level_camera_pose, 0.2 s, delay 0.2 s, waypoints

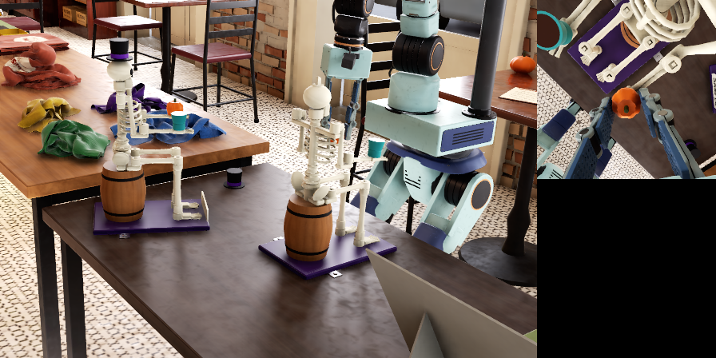R 172 484 1594, -6 100 -4, -98 -7 -20, 38. Base. Camera 741, 2 36 93, 100 -4 0
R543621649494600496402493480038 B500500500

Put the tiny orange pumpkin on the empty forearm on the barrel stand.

R543621648493600496402493479033
